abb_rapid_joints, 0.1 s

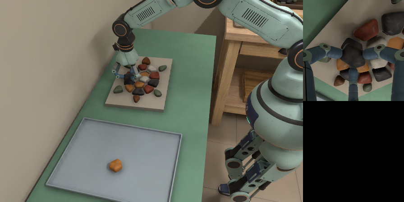R joints 11 55 67 1 55 153, 623 -123 51, 0 0 -100, -96 -27 0, 40, tips 0 -30 133, 24 13 132, -23 13 132. Torso joints 322. Base. Camera 418 768 765, 9 -72 -69, -99 -10 -1
MoveAbsJ [11.1,54.7,67.3,0.9,54.6,152.8], vmax, fine, tool0;
g_MoveTo 40.1;
Set_thumb [0.0,-30.5,133.1];
Set_index [23.8,12.8,132.2];
Set_middle [-23.3,12.8,131.8];
Set_torso [322.1];
Set_base [0.0,0.0,0.0];

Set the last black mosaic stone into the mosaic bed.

MoveAbsJ [11.0,55.7,67.7,1.1,52.8,153.2], vmax, fine, tool0;
g_MoveTo 25.3;
Set_thumb [0.0,-22.3,129.0];
Set_index [12.4,7.4,125.8];
Set_middle [-12.2,5.0,124.8];
